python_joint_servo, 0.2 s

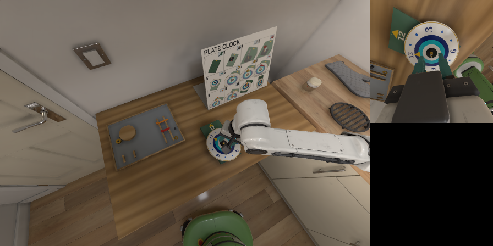R joints 75 66 -123 140 50 -89 110, 635 -24 79, 1 0 -100, -60 -80 -1, 36. Torso joints 597. Base. Head -10 64. Camera 503 184 597, 43 -8 -90, -17 -98 0
arm.servo_j([1.305, 1.158, -2.151, 2.451, 0.865, -1.555, 1.914])
arm.gripper.move(0.036)
torso.move(0.597)
base.move(0.000, 0.000, 0.000)
head.move(-0.175, 1.119)

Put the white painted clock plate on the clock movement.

arm.servo_j([1.304, 1.145, -2.166, 2.425, 0.856, -1.542, 1.901])
arm.gripper.move(0.070)
